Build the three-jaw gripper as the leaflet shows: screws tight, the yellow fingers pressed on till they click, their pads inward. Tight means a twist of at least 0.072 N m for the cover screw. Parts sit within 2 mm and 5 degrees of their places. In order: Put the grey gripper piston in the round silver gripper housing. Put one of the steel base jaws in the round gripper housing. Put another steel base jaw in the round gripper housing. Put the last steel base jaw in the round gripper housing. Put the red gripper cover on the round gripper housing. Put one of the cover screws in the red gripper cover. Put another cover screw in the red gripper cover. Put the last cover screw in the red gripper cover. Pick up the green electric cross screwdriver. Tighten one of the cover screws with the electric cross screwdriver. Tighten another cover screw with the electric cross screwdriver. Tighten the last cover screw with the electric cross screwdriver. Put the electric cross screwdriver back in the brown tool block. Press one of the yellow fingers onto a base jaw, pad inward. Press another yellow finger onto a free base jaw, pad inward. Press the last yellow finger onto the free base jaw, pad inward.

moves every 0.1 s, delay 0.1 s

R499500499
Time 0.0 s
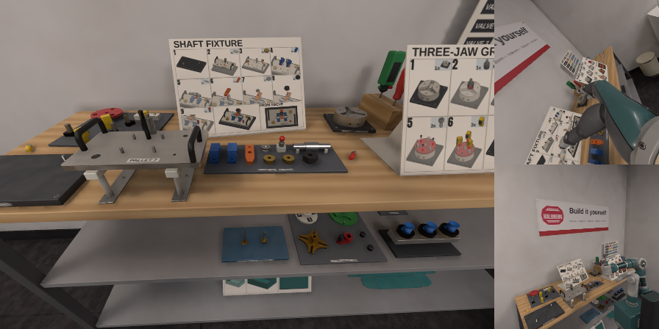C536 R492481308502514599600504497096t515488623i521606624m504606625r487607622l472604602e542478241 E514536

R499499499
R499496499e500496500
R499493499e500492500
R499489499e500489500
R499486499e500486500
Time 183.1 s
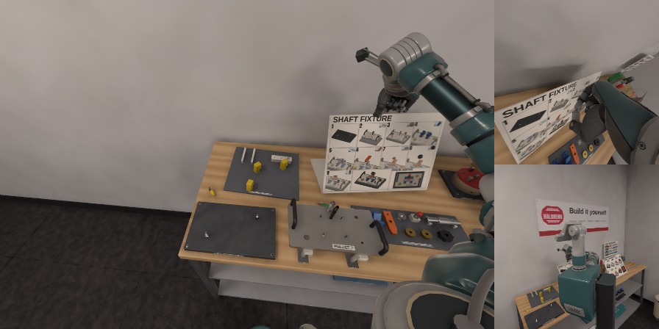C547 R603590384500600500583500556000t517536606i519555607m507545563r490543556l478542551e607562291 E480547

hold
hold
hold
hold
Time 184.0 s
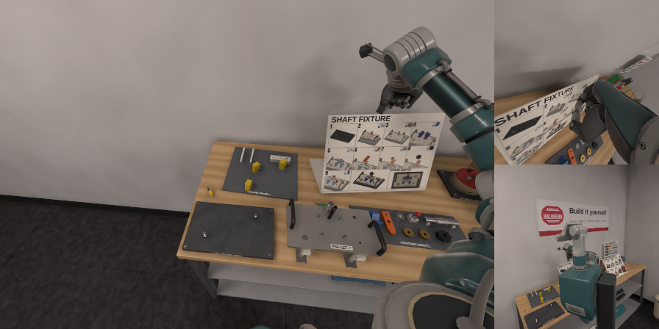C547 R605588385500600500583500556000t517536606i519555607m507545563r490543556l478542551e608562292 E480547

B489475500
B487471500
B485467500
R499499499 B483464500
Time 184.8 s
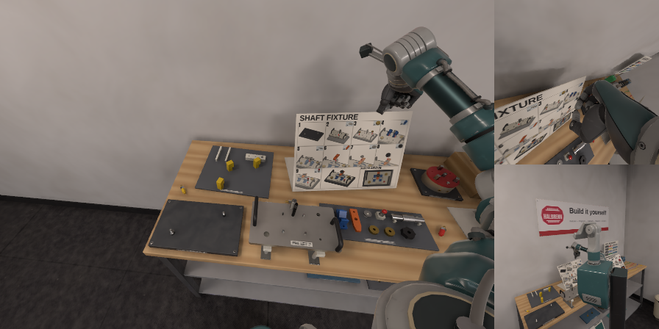C547 R605588385500600500583500556000t517536606i519555607m507545563r490543556l478542551e607562293 E480547

B478453500
B478453500
B478453500
B479453500
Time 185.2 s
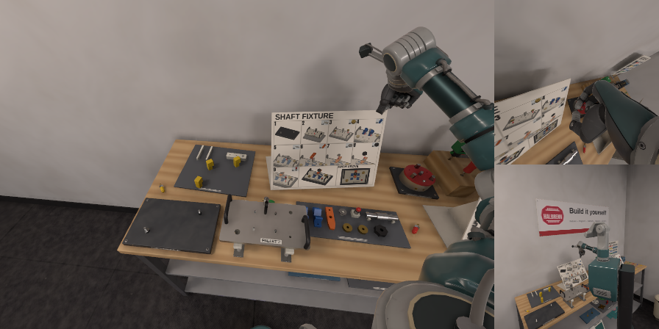C547 R605588385500600500583500556000t517536606i519555607m507545563r490543556l478542551e606562293 E480547

B479454500
B479455500
B480457500
B481459499
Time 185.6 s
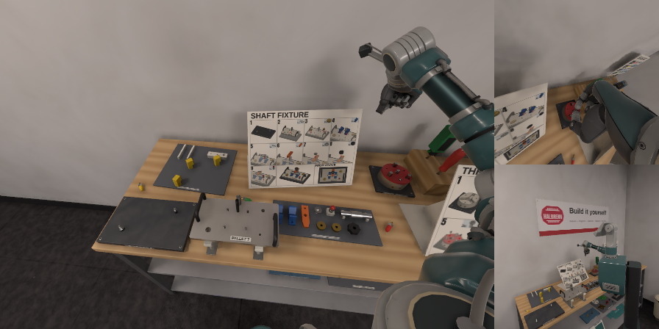C547 R604588385500600500583500556000t517536606i519555607m507545563r490543556l478542551e606562293 E480547

B483462499
B484465500
B485468500
B487472500
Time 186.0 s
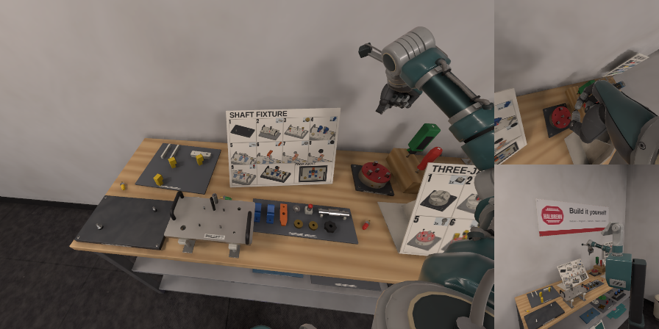C547 R604588385500600500583500556000t517536606i519555607m507545563r490543556l478542551e607562293 E480547

B489476500
B491481500
B493485500
B496490500
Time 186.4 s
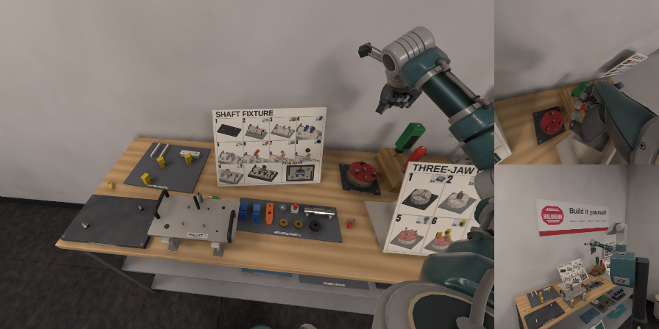C547 R604588385500600500583500556000t517536606i519555607m507545563r490543556l478542551e606562293 E480547

B498495500
hold
hold
hold
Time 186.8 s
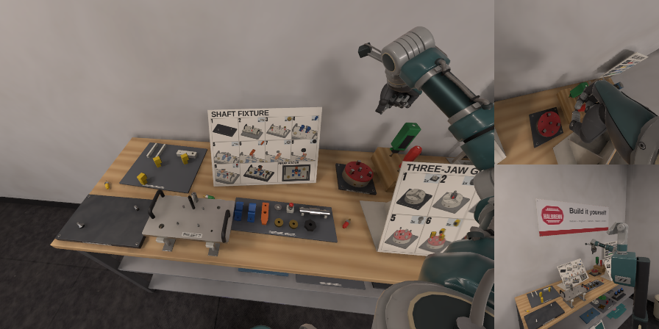C547 R604588385500600500583500556000t517536606i519555607m507545563r490543556l478542551e606562293 E480547

hold
hold
R500504498500502500500
R499509499500504500500
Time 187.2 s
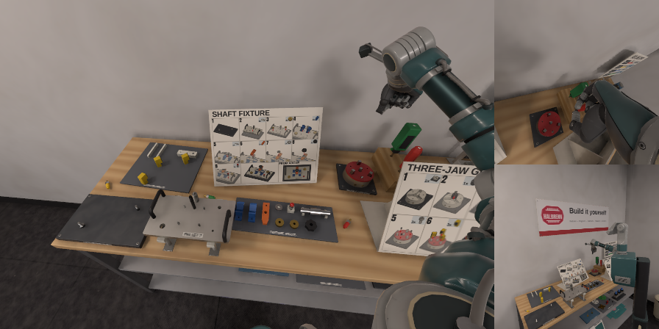C547 R605588385500600500583500556000t517536606i519555607m507545563r490543556l478542551e606562293 E480547

R498514499500505500500
R498517499500506500500
R499522499501508500500
R500526499501510500500
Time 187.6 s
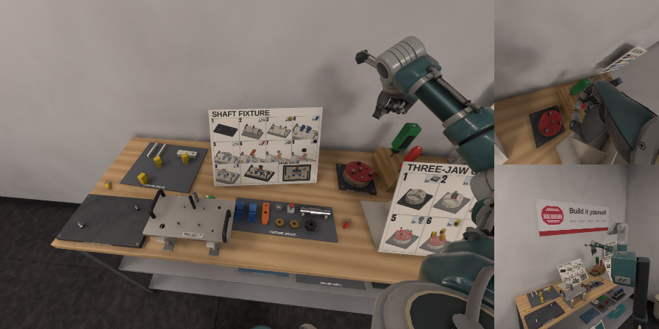C547 R604594385500600500587500550000t517536606i519555607m507545563r490543556l478542551e606563293 E480547

R500529499500510500500
R500528499500510500500
R499528499500511500500
R499528499501511500500
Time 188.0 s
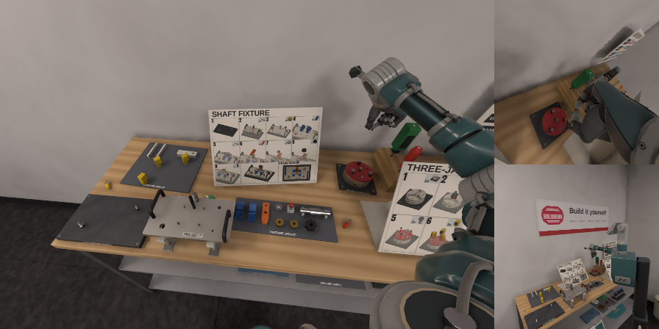C547 R605606386500600501593500537000t517536606i519555607m507545563r490543556l478542551e604567295 E480547

R499527499501511500500
R500526499500510500500
R500524499500510500500
R500521499500511500500
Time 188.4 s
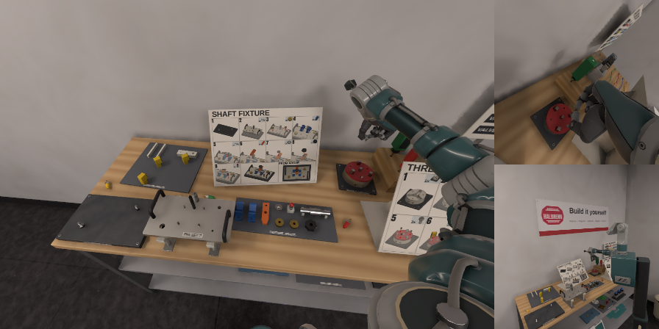C547 R605619386500600501598500520000t517536606i519555607m507545563r490543556l478542551e600572299 E480547

R499517499501511500500
R499515499501510500500
R499515499500510500500
R500514499500511500500
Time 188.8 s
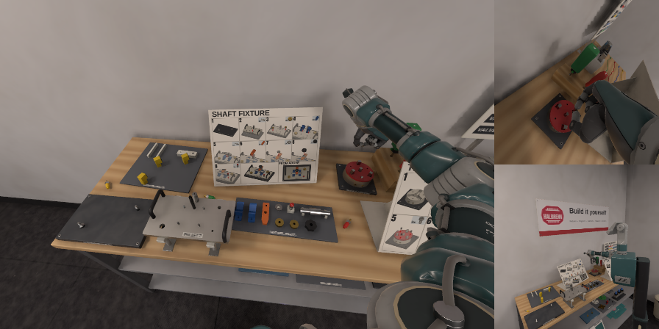C547 R605626386500600502600500506000t517536606i519555607m507545563r490543556l478542551e597575301 E480547

R499514499500511500500e488504510
R499515499501510501500e489504510
R500515499501510500500
R500517498500510500500
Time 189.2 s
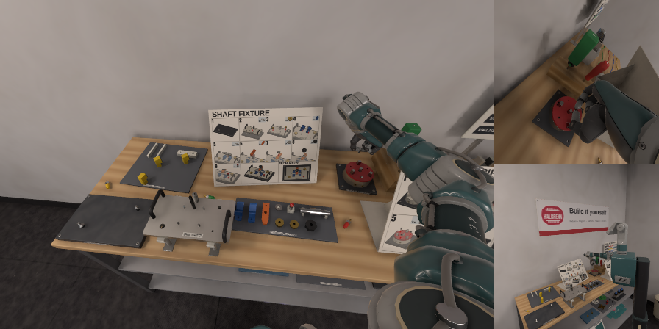C547 R605633386500600502600501490000t517536606i519555607m507545563r490543556l478542551e593577304 E480547

R500520499500508500500
R499523499500506500500
R499521499
R499517498
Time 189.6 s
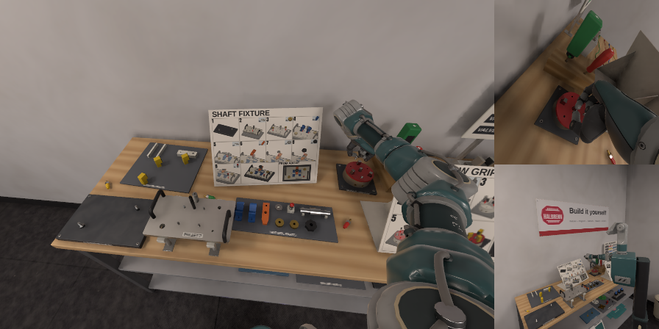C547 R605642387500600502598501478000t517536606i519555607m507545563r490543556l478542551e588582308 E480547

R499512498501500500500
R499509498
R499504498
hold
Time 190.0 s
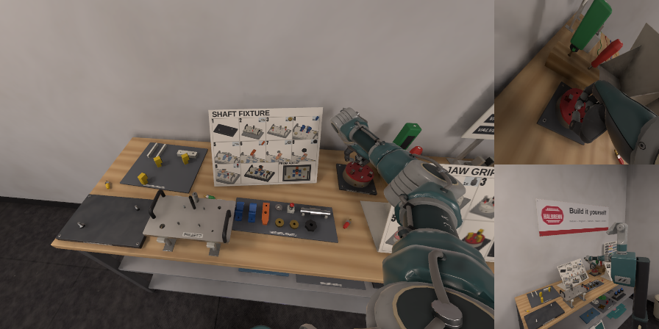C547 R605648387500600503597501478000t517536606i519555607m507545563r490543556l478542551e586584308 E480547

hold
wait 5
R497501499
R496504499
R497504499
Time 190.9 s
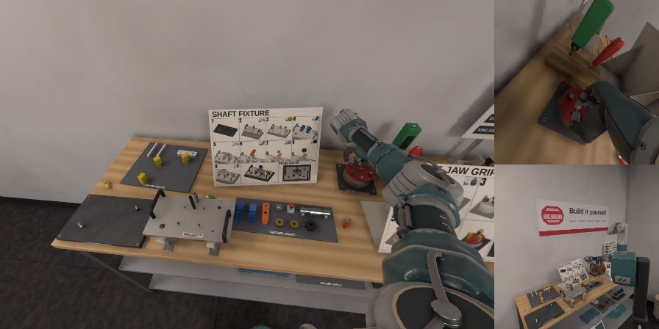C547 R605649387499600503597501478000t517536606i519555607m507545563r490543556l478542551e586584308 E480547

R499503498
hold
R499501498
hold
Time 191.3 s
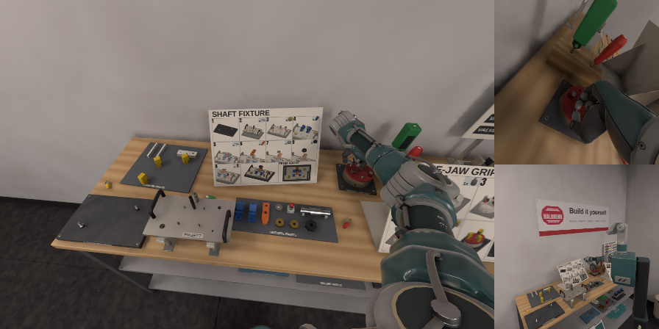C547 R604651387500600503597501478000t517536606i519555607m507545563r490543556l478542551e585585308 E480547

R499500498
hold
R501499497
hold
R501499498
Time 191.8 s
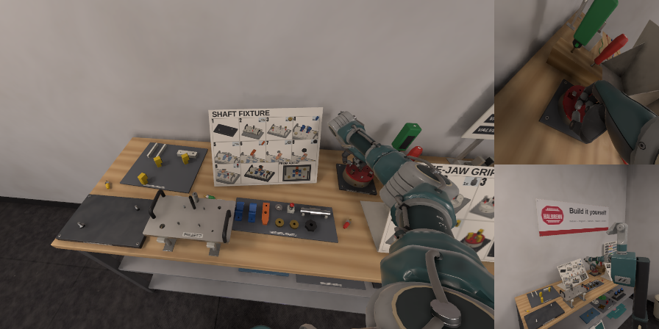C547 R605651387500600503597501478000t517536606i519555607m507545563r490543556l478542551e585585308 E480547

R501499498
R501499498
hold
R501499498
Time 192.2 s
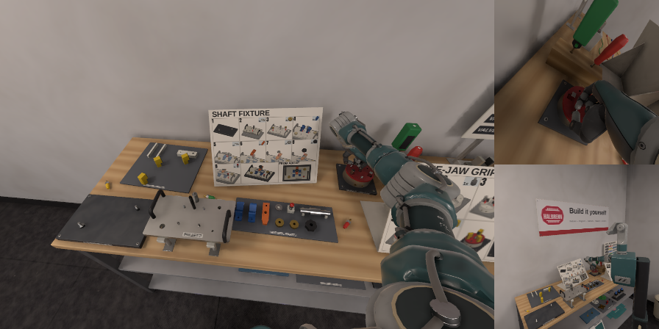C547 R605651387500600503597501478000t517536606i519555607m507545563r490543556l478542551e585585308 E480547

R500499498
R498499498
hold
R497500498
